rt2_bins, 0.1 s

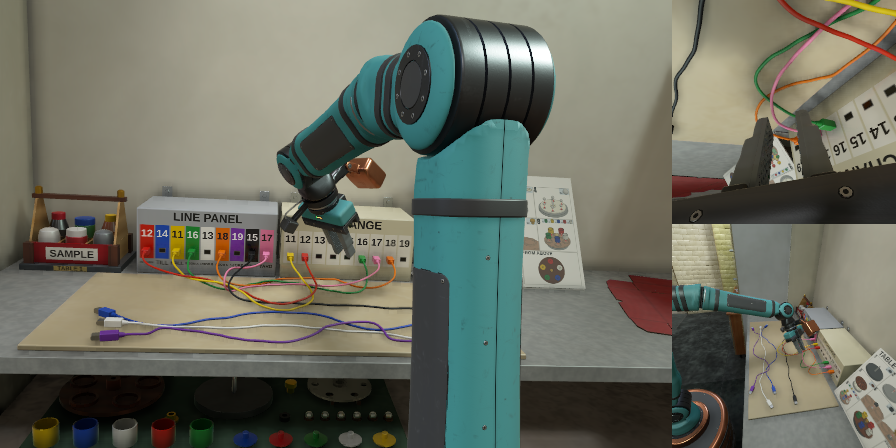R 747 -71 109, 32 -48 -82, 83 55 1, 22. Camera -344 260 381, 94 -27 -19, -26 -96 6

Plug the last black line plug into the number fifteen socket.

0 120 113 127 128 128 114 204
